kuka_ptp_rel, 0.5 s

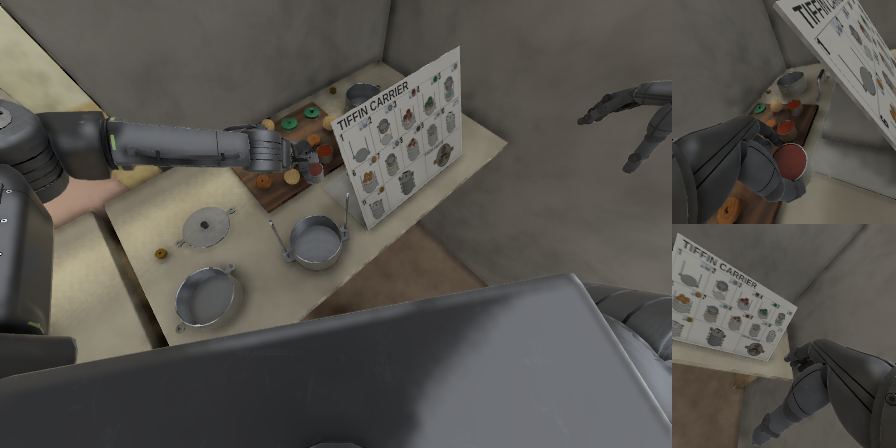R joints -66 63 94 126 91 -81 9, 322 -467 336, 0 0 -100, 100 0 0, 81, tips 13 -11 103, 18 89 104, 3 90 105, -11 90 102, -24 88 86. L joints 90 25 -115 103 41 -43 100, 521 -25 125, -6 -31 -95, -98 21 -1, 29, tips 13 -10 104, 13 -67 105, 5 -38 54, -8 -35 48, -18 -34 44. Torso joints 762. Base. Camera 115 -13 612, 45 -8 -89, -17 -98 0

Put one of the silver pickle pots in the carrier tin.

R: PTP_REL {A1 -0.08, A2 -0.04, A3 -0.24, A4 0.02, A5 -0.14, A6 0.25, A7 -0.02}
L: PTP_REL {A1 -5.15, A2 0.34, A3 -0.34, A4 19.76, A5 -12.95, A6 -16.66, A7 12.28}
L: GRIP(13.9)
SET_torso({t1 1.2})
